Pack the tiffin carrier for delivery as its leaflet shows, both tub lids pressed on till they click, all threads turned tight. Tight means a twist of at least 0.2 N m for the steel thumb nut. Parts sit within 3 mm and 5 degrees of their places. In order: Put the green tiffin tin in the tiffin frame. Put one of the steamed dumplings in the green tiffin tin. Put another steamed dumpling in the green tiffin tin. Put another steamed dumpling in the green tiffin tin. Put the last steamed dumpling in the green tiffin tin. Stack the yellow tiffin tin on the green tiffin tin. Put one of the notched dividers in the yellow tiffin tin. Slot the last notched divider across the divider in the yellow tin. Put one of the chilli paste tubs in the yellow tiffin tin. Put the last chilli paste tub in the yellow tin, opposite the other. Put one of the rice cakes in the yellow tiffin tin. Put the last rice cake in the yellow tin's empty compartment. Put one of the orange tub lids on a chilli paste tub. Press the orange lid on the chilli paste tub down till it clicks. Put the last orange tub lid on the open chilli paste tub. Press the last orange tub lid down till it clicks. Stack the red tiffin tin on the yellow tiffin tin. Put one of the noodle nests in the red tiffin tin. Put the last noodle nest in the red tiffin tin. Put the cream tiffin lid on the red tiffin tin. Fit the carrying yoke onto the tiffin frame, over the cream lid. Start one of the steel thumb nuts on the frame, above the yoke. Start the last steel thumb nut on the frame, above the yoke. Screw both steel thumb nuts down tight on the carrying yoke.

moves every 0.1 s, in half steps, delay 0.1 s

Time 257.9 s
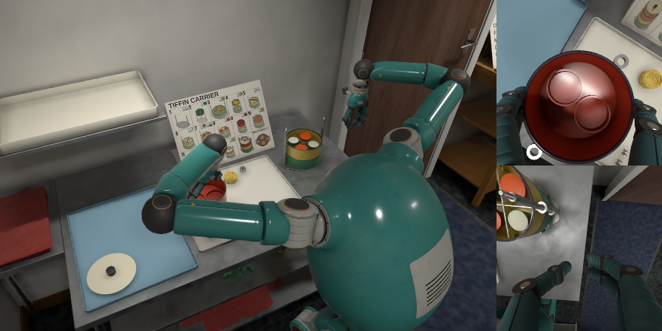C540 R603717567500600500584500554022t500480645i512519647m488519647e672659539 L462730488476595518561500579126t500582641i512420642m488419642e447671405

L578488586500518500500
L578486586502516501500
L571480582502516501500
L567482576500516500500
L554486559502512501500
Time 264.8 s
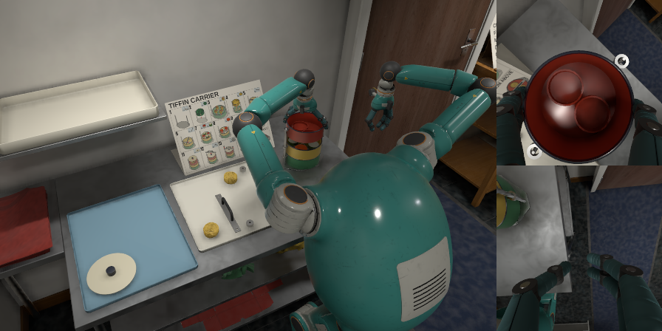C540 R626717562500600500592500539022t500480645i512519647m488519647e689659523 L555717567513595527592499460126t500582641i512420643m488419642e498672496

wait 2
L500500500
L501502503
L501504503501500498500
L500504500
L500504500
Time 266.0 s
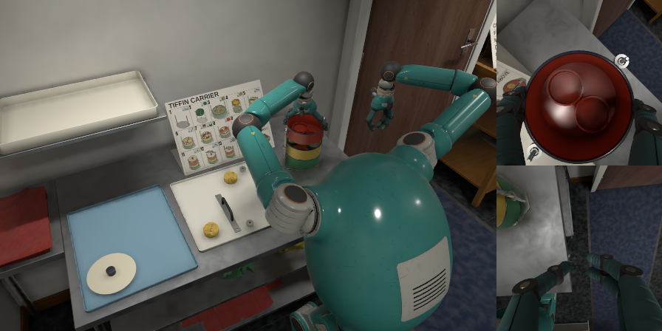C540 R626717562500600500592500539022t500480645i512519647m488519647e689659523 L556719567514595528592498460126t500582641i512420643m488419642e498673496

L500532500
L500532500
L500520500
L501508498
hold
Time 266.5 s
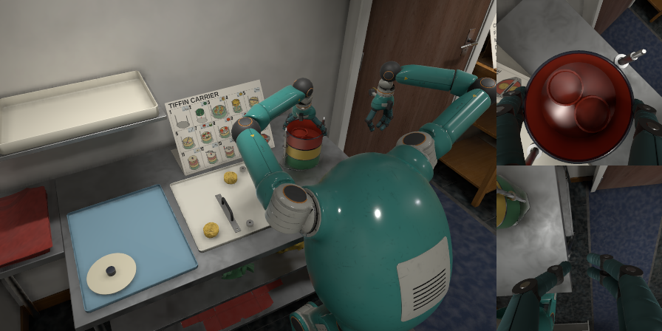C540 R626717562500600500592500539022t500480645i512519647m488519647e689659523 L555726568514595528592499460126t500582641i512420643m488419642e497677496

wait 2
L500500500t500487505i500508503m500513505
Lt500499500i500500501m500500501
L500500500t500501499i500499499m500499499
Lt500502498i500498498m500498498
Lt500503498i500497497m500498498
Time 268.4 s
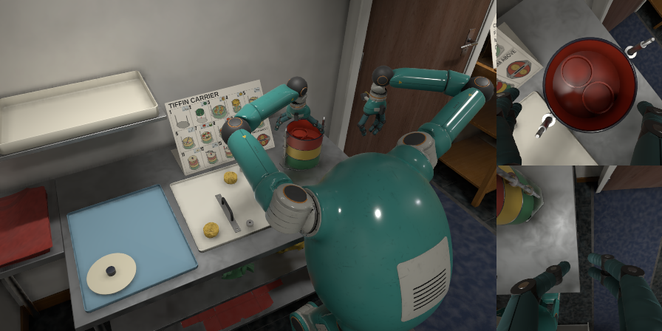C540 R614719555499600501591501542026t500477645i512521647m488521647e685661529 L546721560512596527596495474126t500590635i512411637m488411637e487674491

R399516436502490505500t500497500i500503500m500504500e423522571 L413494426488460492500t500496503i500504503m500503503
R399514436502490505500e411518569 L413500426488460492500t500496503i500503503m500502502
R400514434502490505500t500497500i500503500m500503500e397520566 L414506424490460492500t500493504i500504503m500504503
R399516436503490503500e382520561 L416510425490460492500i500505503m500505503
R399516436502490505500t500496500i500504500m500503500 L415510426490460492500t500496503i500506504m500505503
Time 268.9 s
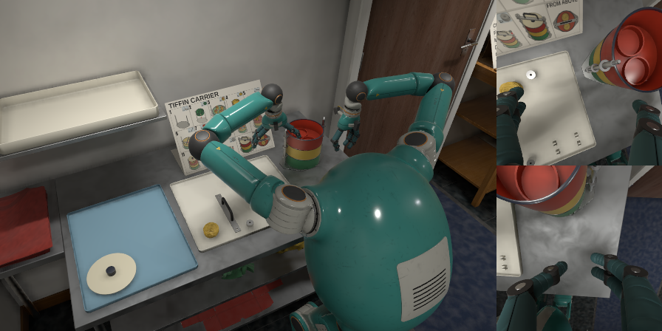C540 R585723538495600504586503551035t500473645i512525647m488526647e662667549 L522719540510597523598487512126t500585640i512415640m488415640e464674473

R399516436502490505500m500503500 L413512426489460494500t500497502i500505503m500505503
R401516436502490505500t500497500i500504500m500504500 L414514424489460494500t500493504i500505503m500508505
R399516436502488505500t500498500e362512508 L412512423489458494500t500496502i500506503m500504502
R399516436504488506500t500497500i500504500m500504500 L410512423491458495500t500493502m500505502
R399516436504490506500 L408512422491458495500t500493501i500505501m500505501
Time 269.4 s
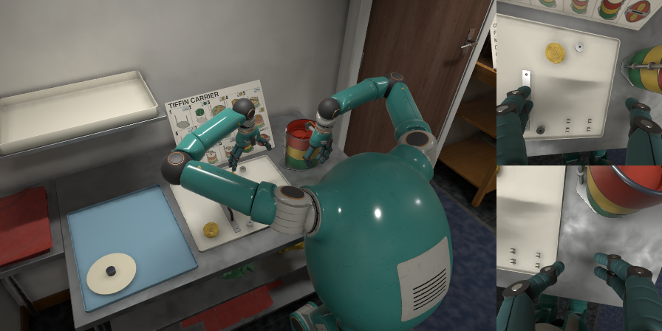C540 R556728521491599506580504560044t500469645i512530647m488530647e624672558 L498723519509598518585483550126t500577644i512423645m488424645e449674448

R398516435504490506500t500496500i500503500m500503500 L409512420491458495500t500495501i500504501m500508501
R399516438505488504500 L410510423491458497500t500495500i500506500e491478396
R399514436505488504500t500496500i500503500m500503500 L410510423491458497500i500505500m500506500e500476396
R399514436504490506500i500503500m500503500 L410510423493460496500t500497500i500505500m500505500e509474400
R399514438504490506500t500497500i500504500m500504500 L411512421492460497500t500497500i500505500m500505500
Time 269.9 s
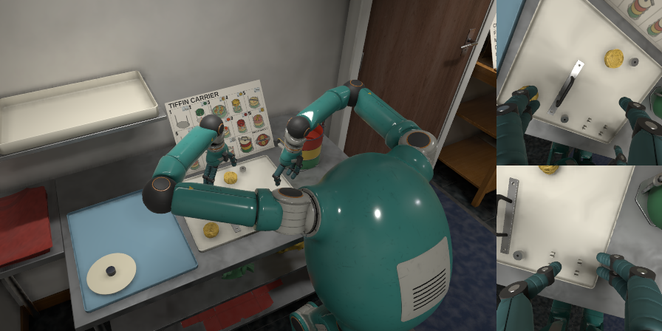C540 R530732505487599510574503567051t500465645i512533647m488533647e589675549 L475725500507599514560485579120t500569646i512431647m488432647e444670418

R399516438504490506500t500497500m500504500 L410512423492460497500t500497500i500505500m500505500
R398514435504490506500t500496500i500504500m500504500 L412510425492460497500t500493500i500505500m500505500
R398516435504490506500m500503500 L413510426492460497500t500497500i500505500m500505500
R399516438505490504500t500496500i500504500m500504500 L417510427494460498500t500494500i500505500m500505500
R397518437505490504500 L417510429494462500500t500498500i500505500m500505500
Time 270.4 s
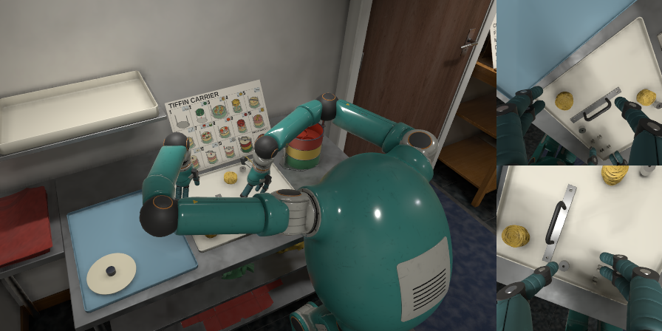C540 R499737486483598513567502575062t500460645i512539647m488539647e564677529 L447729476505599509521490597104t500562646i512440647m488441647e449663396

R399520438504490506500t500497500i500504500m500503500 L418508432494464500500t500494500i500505500m500505500
R402524441504490506500m500502500 L418510432496464501500t500497500i500505500m500505500
R409526445504492506500 L420510430496464501500t500494500i500505500m500505500
R430524459502494505500 L420510430494462500500t500495500i500505500m500505500
R452520473501494504500 L418510432494462500500t500494500i500505500m500505500
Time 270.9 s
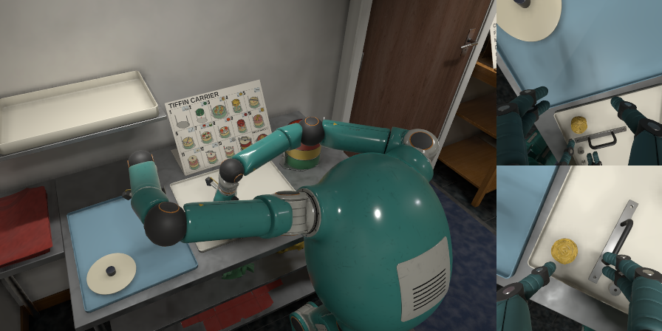C540 R472743470479597516560500580069t500456645i512543647m488542647e548682499 L423732456503600506485495599091t500556646i512447647m488448646e454659387

R474510489 L415512428495460502500t500493500i500505500m500505500
L412512425495460502500i500505500m500505500
L413510428495462502500t500499500i500505500m500504500
L420510432496464501500t500499500i500504500
L438508447497470501500t500498500
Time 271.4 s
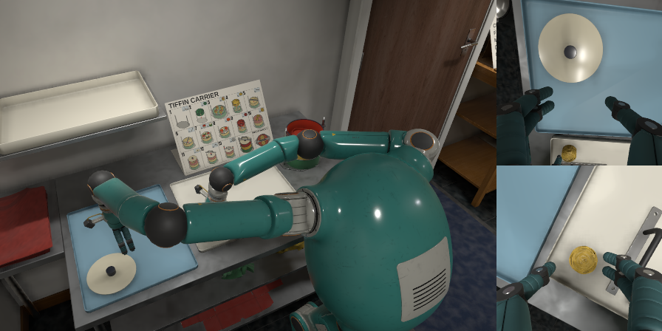C540 R465746466477596516558500582069t500456645i512543647m488543647e546684489 L399735436501600502450499586076t500548646i512454647m488455646e454660387

R498500499 L459506465497480503500t500497500
L481504483497490503500t500496500i500504500m500504500
Lt500492500i500508500m500507500
L498500499t500499500i500499500m500499500
L500498500500500500500i500497500m500497500
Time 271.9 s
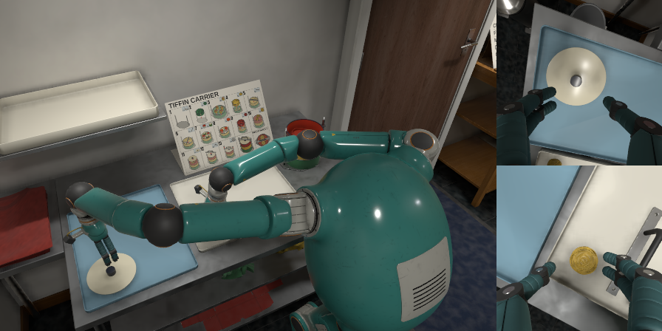C540 R465746466477596515558501582069t500456645i512543647m488543647e546684489 L390736428500600500436500577066t500543646i512459647m488459646e452662389

hold
R502502501t500501500 L500500500
R502512505t500504500i500497500m500497500
R501522509503500499500
R501526509t500502500i500498500m500498500
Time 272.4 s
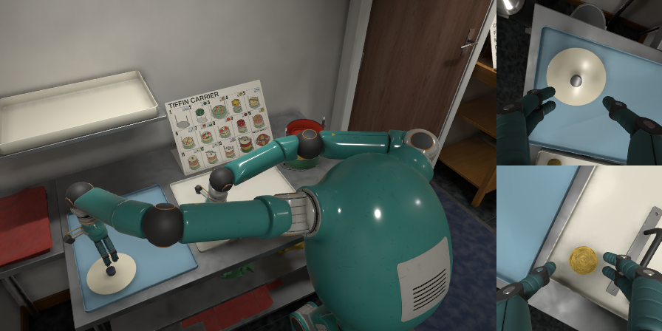C540 R465747467477596515558501582068t500457645i512543647m488542647e546685489 L389736427500600500436500577070t500544646i512457647m488457646e452662389

R502528505t500504500i500497500m500496500
R501528503t500501500i500499500m500499500
R500524500t500505500i500496500m500497500
R500514500t500501500i500498500
Rt500503500i500497500m500497500
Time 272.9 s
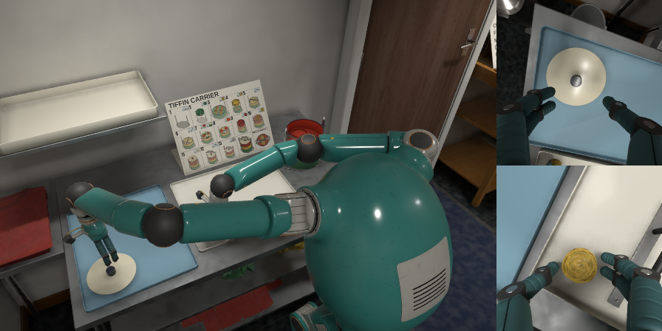C540 R465754468478596517558499582060t500461645i512539647m488539647e546689489 L389736427500600500436500577070t500544646i512457647m488457646e452662389

Rt500499500i500499500m500499500
Rt500504500i500496500m500496500
Rt500505500i500489500m500490500
Rm500495500
Rt500505500i500494499m500495500
Rt500503499i500499499m500498499
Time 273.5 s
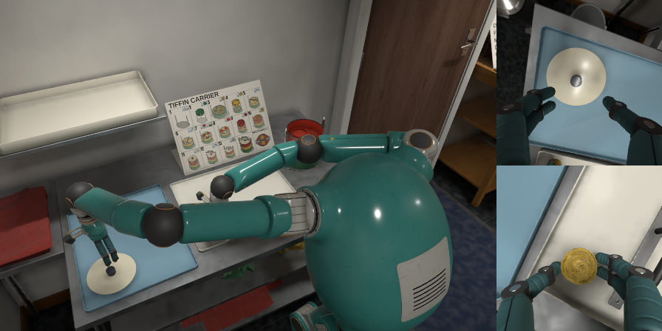C540 R465755468478596517558499582047t500466646i512530647m488531647e546689489 L389736427500600500436500577070t500544646i512457647m488457646e452662389

Rt500505499i500498499m500496499
Ri500497499
Rt500505499i500496499
hold
hold
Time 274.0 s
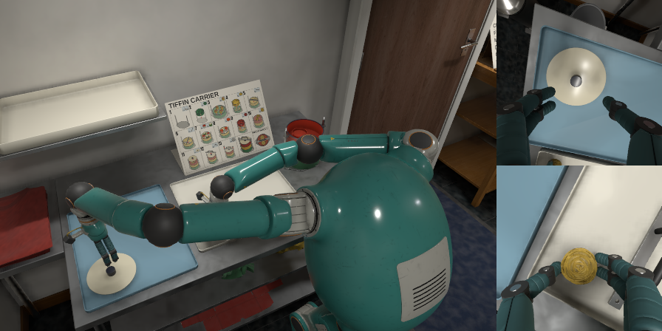C540 R465755468478596517558499582046t500467645i512530647m488531647e546689489 L389736427500600500436500577070t500544646i512457647m488457646e452662389

R503472503
R507442511500502500500
R522430533500506500500
R540430556498510499500
R553436573498512499500
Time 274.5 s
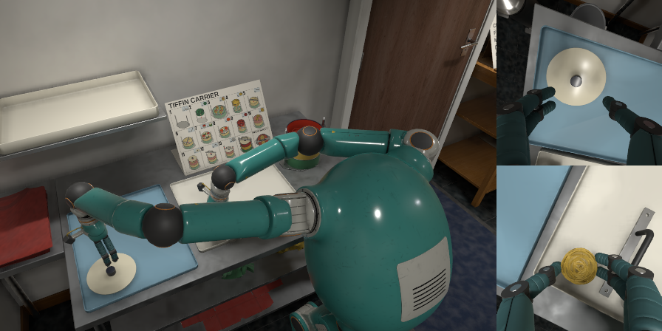C540 R468744471478596517560499580046t500467645i512530647m488531647e547682495 L389736427500600500436500577070t500544646i512457647m488457646e452662389

R559444582499514497500
R562450585499514497500
R566454586499514497500
R568456587499516497500
R566454586499516497500
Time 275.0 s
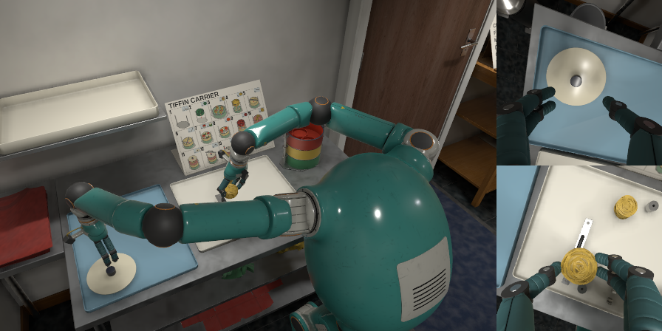C540 R484729493480596519569500572046t500467645i512530647m488531647e559672522 L389736427500600500436500577070t500544646i512457647m488457646e452662389

R564454583501514498500
R566454584501514498500
R567452582501514498500
R565454582501514498500
R567458582501514498500
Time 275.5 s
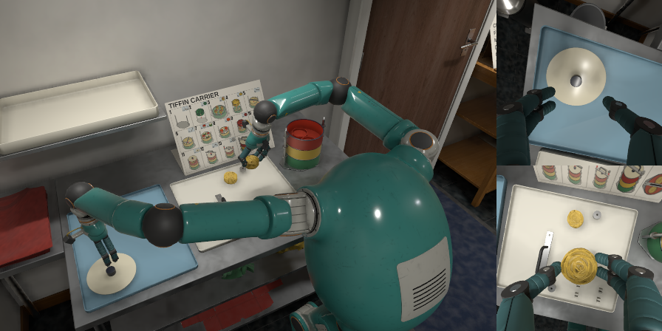C540 R503715516483596521578500562046t500467645i512530647m488531647e578665540 L389736427500600500436500577070t500544646i512457647m488457646e452662389

R567460582501514498500
R568466585501514498500
R569472587500514500500
R571480590500514500500
R570486592501514498500
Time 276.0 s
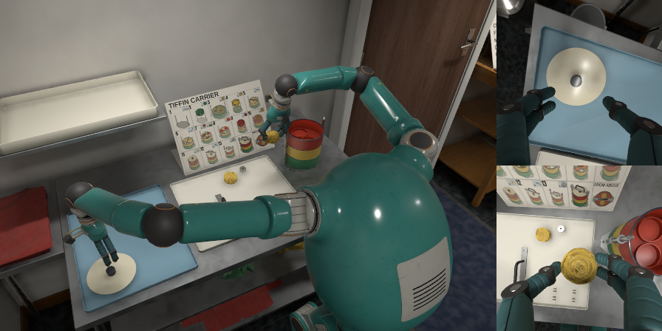C540 R523705539486596523586500551046t500467645i512530647m488531647e600661551 L389736427500600500436500577070t500544646i512457647m488457646e452662389

R569494589501514498500
R569504589500514500500
R569518589502514501500
R564532585502514501500
R552552569500510500500
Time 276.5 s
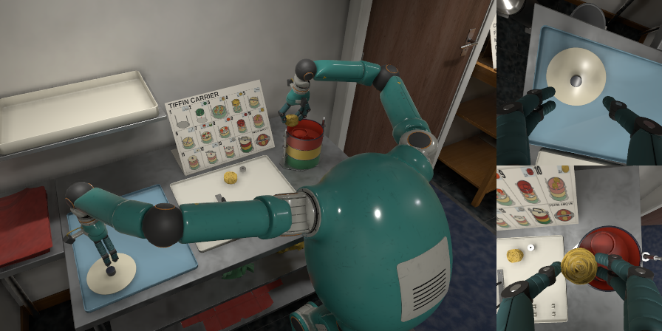C540 R543705563489596525592500539046t500467645i512530647m488531647e622664556 L389736427500600500436500577070t500544646i512457647m488457646e452662389

R538564549500508500500
R521560526e527520503
R506546508
R500524500
R499508497
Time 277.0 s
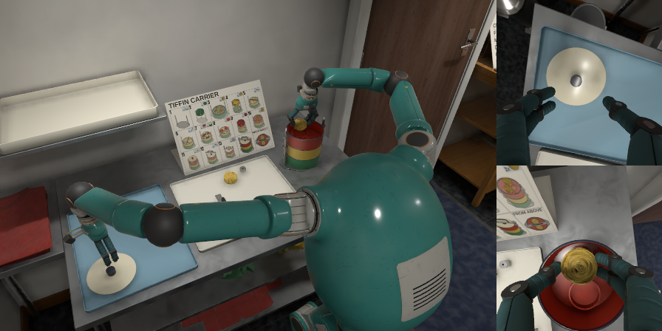C540 R552720575491596526594500533046t500467645i512530647m488531647e632670557 L389736427500600500436500577070t500544646i512457647m488457646e452662389

hold
hold
R500500500
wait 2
R503510499
R504522499
R504524499
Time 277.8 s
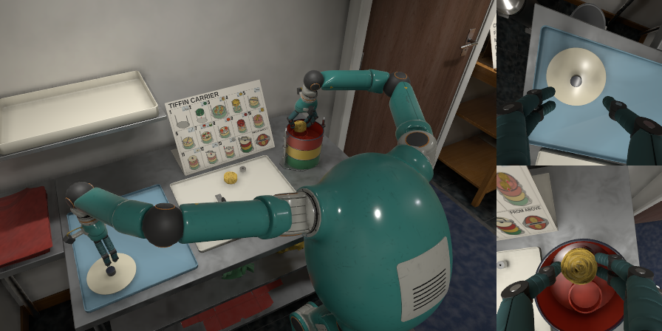C540 R552722575491596526594500533046t500467645i512530647m488531647e632671558 L389736427500600500436500577070t500544646i512457647m488457646e452662389

R502520501
R500512500
Rt500504500i500498500m500497500
Rt500501500i500499500m500499500
Rt500499500i500501500m500501500
Rt500498500i500502500m500502500
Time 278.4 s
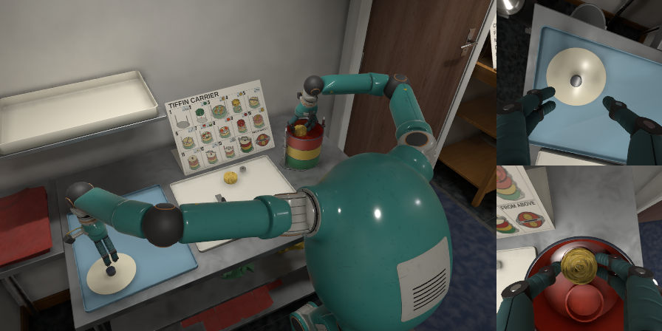C540 R553726575491596526594500533047t500467646i512531647m488531647e633673558 L389736427500600500436500577070t500544646i512457647m488457646e452662389

Rt500497500i500504500m500504500
Rt500496500i500504500m500504500
Rt500498500i500504500
Rt500499500m500502500
hold
hold
